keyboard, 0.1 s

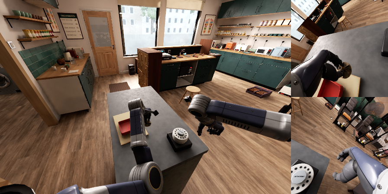R 309 442 348, 0 100 0, 97 0 26, 46, tips 15 16 124, 23 77 126, 6 77 125, -10 40 66, -22 39 60. L 9 531 519, 0 100 0, -39 0 -92, 7, tips 15 -34 124, 24 -58 126, 6 -55 125, -10 -42 56, -22 -41 51. Base. Camera 1490, 0 54 84, 100 0 0

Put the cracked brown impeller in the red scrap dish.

L> a22 w2 x7
